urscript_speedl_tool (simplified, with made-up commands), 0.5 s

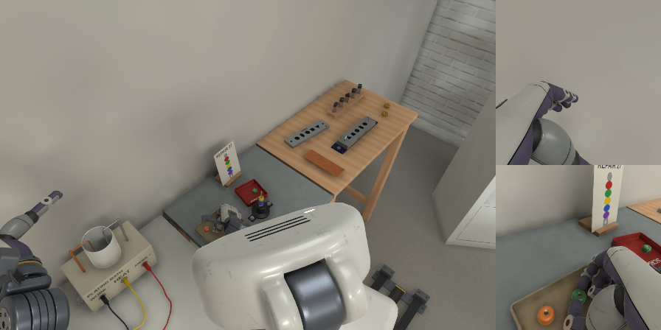R -113 1091 749, -45 87 19, 17 -12 98, 7, tips 18 31 106, 18 61 108, 6 44 74, -10 40 66, -22 39 59. L -386 477 387, 3 3 100, 99 16 -3, 96, tips 15 12 123, 21 -106 124, 4 -106 125, -13 -107 122, -28 -104 102. Base. Camera 1098, 0 73 69, 100 0 0

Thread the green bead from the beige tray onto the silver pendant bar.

right: speedl(in_tool([0.000, 0.000, 0.001, 0.00, 0.00, 0.00]), a=5)
right: rq_move(255)
right: set_thumb([0.000, 0.005, -0.003])
right: set_index([0.001, -0.006, -0.004])
right: set_middle([0.000, 0.000, -0.006])
right: set_ring([0.000, -0.001, -0.005])
right: set_little([0.001, 0.000, -0.003])
left: speedl(in_tool([0.000, 0.000, 0.000, 0.00, 0.00, 0.00]), a=5)
left: rq_move(0)
left: set_thumb([0.000, 0.000, 0.000])
left: set_index([0.000, 0.000, 0.000])
left: set_middle([0.000, 0.000, 0.000])
left: set_ring([0.000, 0.000, 0.000])
left: set_little([0.000, 0.000, 0.000])
set_base([0.000, 0.000, 0.000])
